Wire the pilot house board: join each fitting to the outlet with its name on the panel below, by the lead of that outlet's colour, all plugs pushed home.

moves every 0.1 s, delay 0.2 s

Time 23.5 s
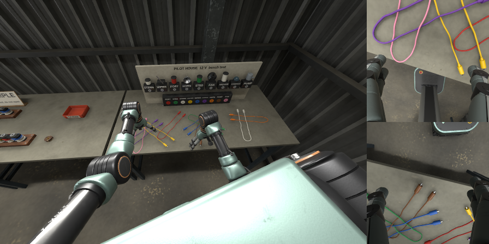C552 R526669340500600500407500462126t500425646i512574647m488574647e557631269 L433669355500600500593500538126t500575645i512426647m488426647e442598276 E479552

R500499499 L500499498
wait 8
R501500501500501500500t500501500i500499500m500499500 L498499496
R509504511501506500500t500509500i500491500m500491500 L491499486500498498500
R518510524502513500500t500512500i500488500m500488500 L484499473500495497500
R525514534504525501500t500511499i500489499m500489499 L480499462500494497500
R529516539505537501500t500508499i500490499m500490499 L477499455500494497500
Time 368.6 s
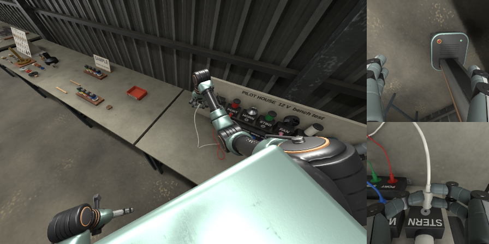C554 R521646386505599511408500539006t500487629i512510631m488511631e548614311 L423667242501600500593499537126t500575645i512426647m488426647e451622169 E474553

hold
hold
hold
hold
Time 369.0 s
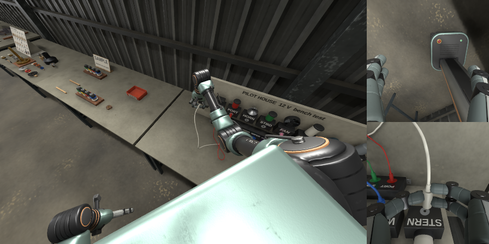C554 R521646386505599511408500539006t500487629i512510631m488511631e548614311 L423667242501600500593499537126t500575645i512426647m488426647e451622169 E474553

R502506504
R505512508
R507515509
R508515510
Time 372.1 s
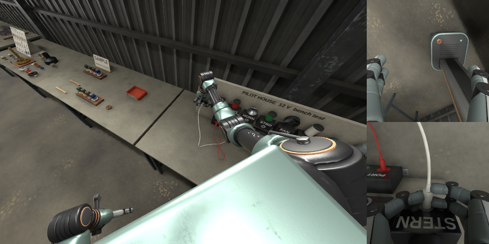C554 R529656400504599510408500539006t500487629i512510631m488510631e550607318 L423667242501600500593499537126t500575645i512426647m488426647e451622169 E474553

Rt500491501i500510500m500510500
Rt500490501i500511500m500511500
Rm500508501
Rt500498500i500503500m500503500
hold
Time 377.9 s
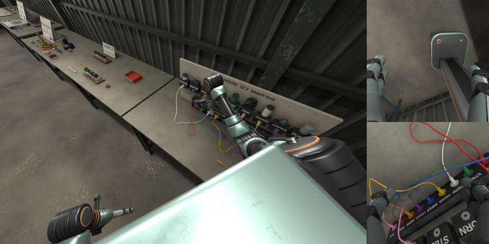C554 R538646376506599510481491598103t500439646i512559647m488560647e565617304 L423667242501600500593499537126t500575645i512426647m488426647e451622169 E474553

R542501485495539503500t500506500i500489500m500489500
R541508485497536504500t500507500i500489500m500489500
R538517486499532504500t500508500i500488500m500489500
R523523490500520503500t500509500i500488500m500489500
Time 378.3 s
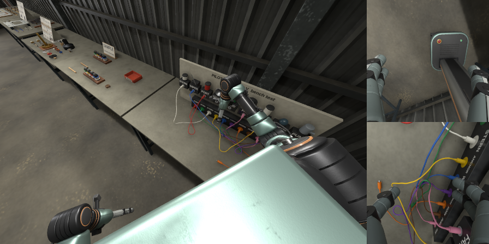C554 R556647370503600500538498593083t500446646i512545647m488546647e588608303 L423667242501600500593499537126t500575645i512426647m488426647e451622169 E474553

R509524495500508501500t500509500i500488500m500488500
R500515498500502500500t500509500i500488500m500488500
R498505500t500509499i500488499m500487499
Rt500511499i500494499m500488499
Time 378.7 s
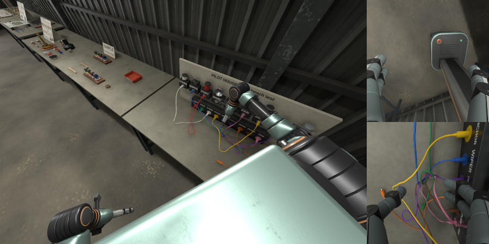C554 R564657368500600500559501581058t500457646i512531647m488532647e600601297 L423667242501600500593499537126t500575645i512426647m488426647e450622169 E474553

Rt500512500i500495500m500494500
R500498498t500512500i500496500m500496500
Rt500512500
R499498498t500510497i500491498m500491497
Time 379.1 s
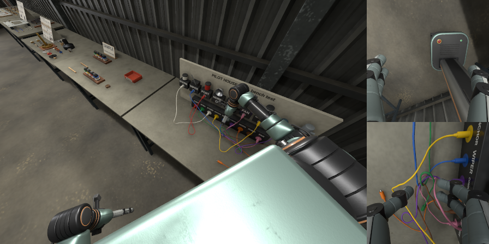C554 R565657368500600500559500581034t500470646i512522646m488521647e600602297 L423667242501600500593499537126t500575645i512426647m488426647e451622169 E474553

Rt500503500i500499500m500499500
R499498499t500509497i500494498m500493498
Rt500519492i500487495m500487495
Rt500499501i500503501m500503501
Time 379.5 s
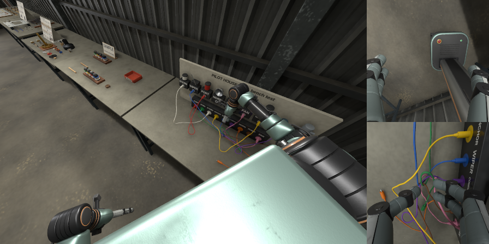C554 R564657368500600500559500581019t500480645i512517646m488516646e600602297 L423667242501600500593499537126t500575645i512426647m488426647e451622169 E474553

hold
R500502499500498500500t500490505i500508503m500509503
R502509499500494500500
R504515500500490500500
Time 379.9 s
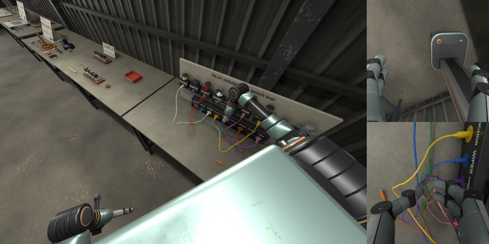C554 R564657368500600500559500581017t500483644i512517646m488516646e600602297 L423667242501600500593499537126t500575645i512426647m488426647e451622169 E474553

R505518500500486500500
R504518500501484500500
R504518500501484500500
R504520501500485500500
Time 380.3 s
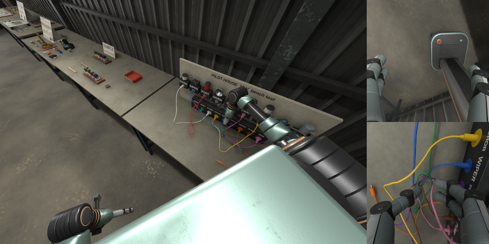C554 R566664368500600499545501589020t500481646i512518646m488518646e598605296 L423667242501600500593499537126t500575645i512426647m488426647e451622169 E474553

R503524500500487500500
R502524500501492500500
R501521499
R500515499500499500500
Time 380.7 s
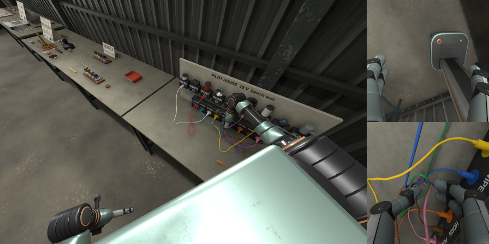C554 R567674369500600499526501597020t500481646i512518646m488518646e595608295 L423667242501600500593499537126t500575645i512426647m488426647e451622169 E474553

R500508499
R500503499
hold
hold
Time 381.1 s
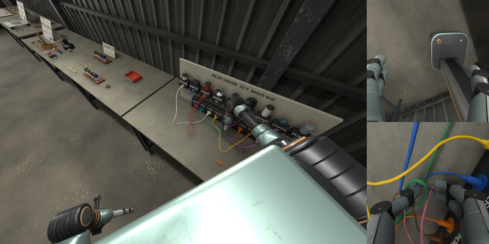C554 R568680369500600499524501597020t500481646i512518646m488518646e592611294 L423667242501600500593499537126t500575645i512426647m488426647e451622169 E474553

Rt500505500i500496500m500497500
Rm500496500
Rt500505500i500495500m500496500
Rt500505500i500495500m500496500
Rt500505500i500495500m500496500
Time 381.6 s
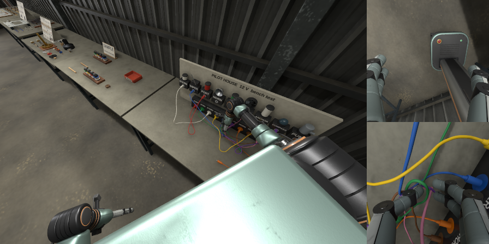C554 R568680369500600500524501597013t500485646i512515646m488515646e591611294 L423667242501600500593499537126t500575645i512426647m488426647e451622169 E474553

Rt500505500i500495500m500496500
Rt500505500i500495500m500496500
Rt500505500i500495500m500496500
Rt500506500i500495500m500495500
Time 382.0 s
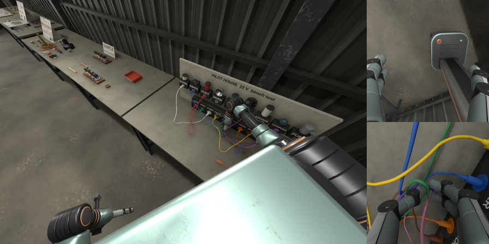C554 R568680369500600500524501597002t500491646i512509647m488511646e591611294 L423667242501600500593499537126t500575645i512426647m488426647e451622169 E474553

Rt500506499i500495500m500495500
Rt500504499i500494500m500494500
Rt500502498m500493499
Rt500505498i500497498m500496498
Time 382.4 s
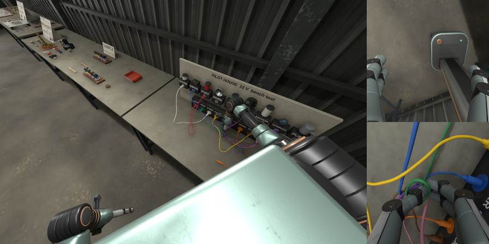C554 R568680369500600500524501597000t500493647i512506648m488509648e591611294 L423667242501600500593499537126t500575645i512426647m488426647e451622169 E474553

Rt500509496i500496497m500495497
Rt500509497i500496498
R499499499
R499500499
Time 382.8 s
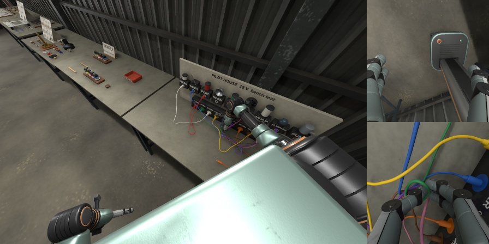C554 R568680369500600500524501597000t500493647i512504647m488509648e591611294 L423667242501600500593499537126t500575645i512426647m488426647e451622169 E474553

hold
R500499499
hold
hold
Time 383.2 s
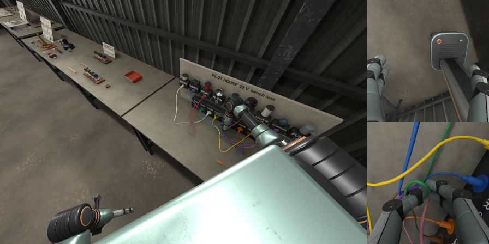C554 R568680369500600500524501597000t500494647i512504647m488509648e591611294 L423667242501600500593499537126t500575645i512426647m488426647e451622169 E474553

R496495501501499499500
R492490503501497499500
R489488505500491500500
R488488506500485500500
R488490505500482500500
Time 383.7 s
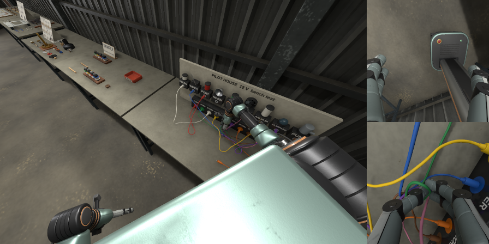C554 R566678370500600500522500597000t500494647i512503647m488509648e590612294 L423667242501600500593499537126t500575645i512426647m488426647e451622169 E474553

R488491504500482500500
R489492503500483500500
R489492503500483500500
R489493503500482500500
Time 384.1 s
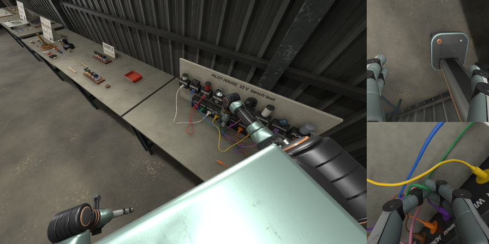C554 R561675372500600500498500600000t500494647i512503647m488509648e586613297 L423667242501600500593499537126t500575645i512426647m488426647e451622169 E474553

R488493504500482500500
R487493504500483500500
R486493504500485500500
R487493503501489500500
